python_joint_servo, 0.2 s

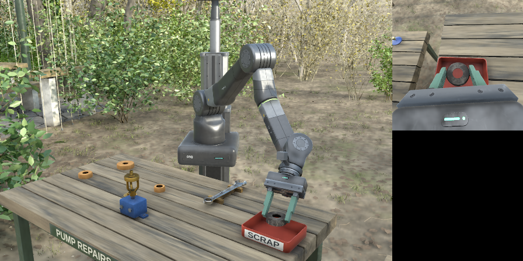R joints -35 66 70 -74 39 -64, 740 282 70, 67 -28 -69, -38 -92 0, 55. Torso joints 481. Base. Camera 1723 226 570, -95 -16 -25, -17 99 -1
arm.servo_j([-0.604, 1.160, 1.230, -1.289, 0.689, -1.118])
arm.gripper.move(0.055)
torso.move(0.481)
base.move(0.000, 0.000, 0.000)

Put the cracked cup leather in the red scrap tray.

arm.servo_j([-0.600, 1.162, 1.240, -1.321, 0.679, -1.093])
arm.gripper.move(0.045)
